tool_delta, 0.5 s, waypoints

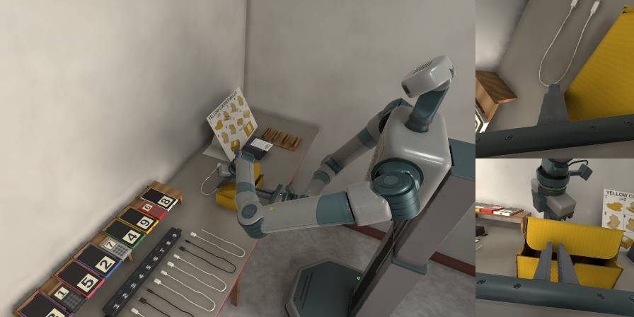R 86 997 957, -88 14 45, 46 1 89, 12. L -74 1024 1013, -47 85 24, 87 40 28, 0. Base. Camera 1096, 1 64 77, 100 -2 0

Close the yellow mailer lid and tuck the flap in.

R496501484500500500501 L501498496526522501500 B500500500
